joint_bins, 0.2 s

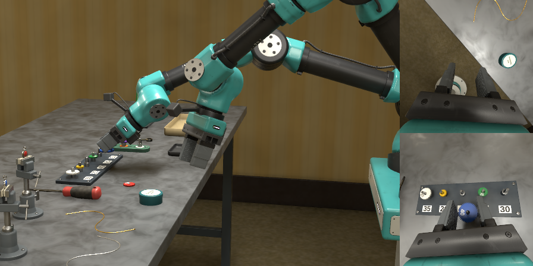R joints -8 70 49 131 -18 33, 920 -25 76, 76 10 -64, 13 -99 0, 41. L joints 11 27 104 127 -36 65, 591 349 149, 28 22 -93, 61 -79 0, 44. Camera 331 1778 550, 17 -96 -23, -98 -17 1

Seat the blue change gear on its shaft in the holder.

129 150 84 167 112 87 94 128 128 128 128 128 128 119
